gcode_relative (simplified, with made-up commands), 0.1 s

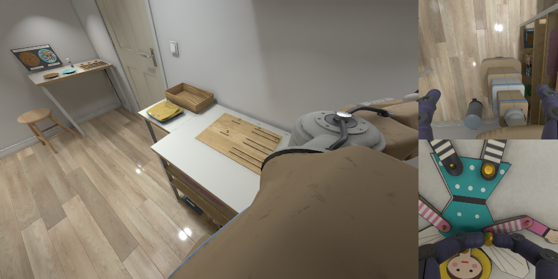R -111 -711 29, 0 0 -100, 99 13 0, 7, tips 0 -12 128, 0 12 129. L 384 142 410, 0 0 -100, 0 -100 0, 126, tips 0 75 146, 0 -74 147. Base. Head -50 45. Camera 70 -66 585, 45 -54 -71, -77 -64 0

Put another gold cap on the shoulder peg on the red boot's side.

T1 G91 G1 X0.2 Y-0.9 Z-2.5 A0.0 B0.0 C0.0 S0.0
